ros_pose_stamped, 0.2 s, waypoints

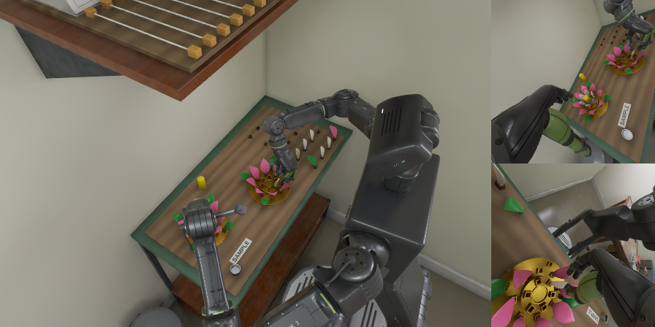R 377 -185 118, 23 29 -93, -97 6 -22, 17, tips 15 31 124, 24 63 125, 6 63 125, -10 40 63, -22 40 58. L 461 202 311, 0 0 -100, -70 72 0, 96, tips 15 12 123, 21 -106 124, 4 -106 125, -13 -107 122, -28 -104 102. Base. Camera 112 573 1192, 30 -55 -78, -90 -44 -4
right_pose: {position: {x: 0.3772, y: -0.1848, z: 0.1182}, orientation: {x: -0.686, y: 0.704, z: 0.024, w: 0.185}}
right_gripper: {position: 0.0170}
right_thumb: {thumb_x: 0.0150, thumb_y: 0.0309, thumb_z: 0.1243}
right_index: {index_x: 0.0240, index_y: 0.0626, index_z: 0.1252}
right_middle: {middle_x: 0.0059, middle_y: 0.0631, middle_z: 0.1251}
right_ring: {ring_x: -0.0098, ring_y: 0.0404, ring_z: 0.0630}
right_little: {little_x: -0.0218, little_y: 0.0395, little_z: 0.0575}
left_pose: {position: {x: 0.4606, y: 0.2018, z: 0.3106}, orientation: {x: 0.377, y: -0.926, z: -0.001, w: 0.001}}
left_gripper: {position: 0.0960}
left_thumb: {thumb_x: 0.0151, thumb_y: 0.0120, thumb_z: 0.1231}
left_index: {index_x: 0.0211, index_y: -0.1056, index_z: 0.1242}
left_middle: {middle_x: 0.0040, middle_y: -0.1062, middle_z: 0.1253}
left_ring: {ring_x: -0.0125, ring_y: -0.1069, ring_z: 0.1215}
left_little: {little_x: -0.0281, little_y: -0.1044, little_z: 0.1022}
base: {forward: 0.0000, left: 0.0000, turn_left: 0.000}

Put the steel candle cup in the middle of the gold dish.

right_pose: {position: {x: 0.3773, y: -0.1847, z: 0.1302}, orientation: {x: -0.685, y: 0.704, z: 0.024, w: 0.184}}
right_gripper: {position: 0.0173}
right_thumb: {thumb_x: 0.0154, thumb_y: 0.0306, thumb_z: 0.1243}
right_index: {index_x: 0.0240, index_y: 0.0619, index_z: 0.1252}
right_ring: {ring_x: -0.0098, ring_y: 0.0404, ring_z: 0.0650}
right_little: {little_x: -0.0208, little_y: 0.0395, little_z: 0.0595}
left_pose: {position: {x: 0.4609, y: 0.2018, z: 0.3105}, orientation: {x: 0.377, y: -0.926, z: -0.001, w: 0.001}}
left_thumb: {thumb_x: 0.0150, thumb_y: 0.0119, thumb_z: 0.1231}
base: {forward: 0.0000, left: -0.0002, turn_left: 0.000}
